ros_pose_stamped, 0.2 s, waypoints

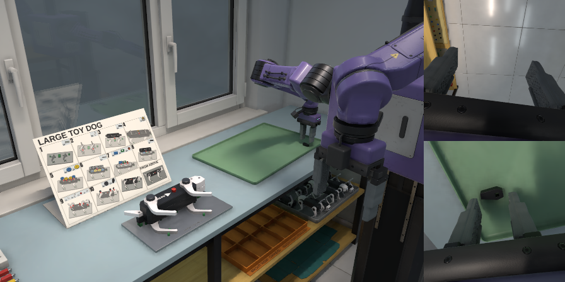R -276 -546 760, 0 0 -100, 6 -100 0, 39. L 492 151 1087, 0 0 -100, 0 100 0, 94. Base. Camera 1026 476 1461, -54 -73 -41, -80 60 -1
right_pose: {position: {x: -0.2764, y: -0.5461, z: 0.7595}, orientation: {x: -1.000, y: -0.029, z: 0.001, w: 0.000}}
right_gripper: {position: 0.0388}
left_pose: {position: {x: 0.4919, y: 0.1510, z: 1.0868}, orientation: {x: 0.000, y: -1.000, z: 0.000, w: 0.000}}
left_gripper: {position: 0.0940}
base: {forward: 0.0000, left: 0.0000, turn_left: 0.000}

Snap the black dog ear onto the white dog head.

right_pose: {position: {x: -0.2824, y: -0.5441, z: 0.7755}, orientation: {x: -1.000, y: -0.030, z: 0.000, w: 0.000}}
right_gripper: {position: 0.0619}
left_pose: {position: {x: 0.4916, y: 0.1510, z: 1.0874}, orientation: {x: 0.000, y: -1.000, z: 0.000, w: 0.000}}
base: {forward: 0.0000, left: 0.0002, turn_left: 0.000}
